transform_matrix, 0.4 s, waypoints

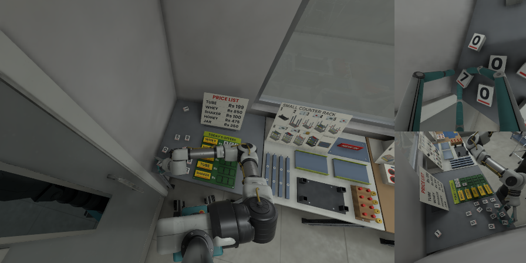R 417 204 27, 40 51 -76, -47 -60 -64, 39, tips 0 -23 198, 25 11 199, -24 12 199. Base. Camera 43 -12 1154, 45 -5 -89, -12 -99 0
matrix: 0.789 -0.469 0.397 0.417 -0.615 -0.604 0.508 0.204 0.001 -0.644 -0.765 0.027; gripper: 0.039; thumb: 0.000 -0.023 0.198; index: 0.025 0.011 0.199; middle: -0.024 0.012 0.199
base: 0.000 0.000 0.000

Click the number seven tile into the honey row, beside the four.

matrix: 0.804 -0.454 0.383 0.417 -0.594 -0.615 0.519 0.183 0.000 -0.645 -0.764 0.065; gripper: 0.043; thumb: 0.000 -0.028 0.200; index: 0.023 0.015 0.199; middle: -0.023 0.015 0.199
